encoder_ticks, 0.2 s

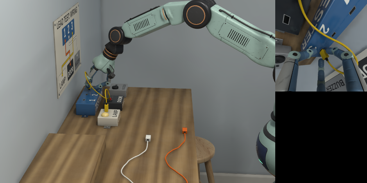R joints 22 49 60 14 34 -31, 705 -276 924, 49 -11 -86, 87 3 49, 30, tips 0 -22 146, 20 12 147, -20 12 146. Torso joints 249. Base. Camera 384 1512 1557, 7 -94 -34, -100 -7 0
2304,2604,2726,2208,2431,1693,30,0,-22,146,20,12,147,-20,12,146,249,0,0,2048

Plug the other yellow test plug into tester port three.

2305,2607,2719,2212,2440,1692,31,0,-23,146,21,12,147,-21,12,146,249,0,0,2048
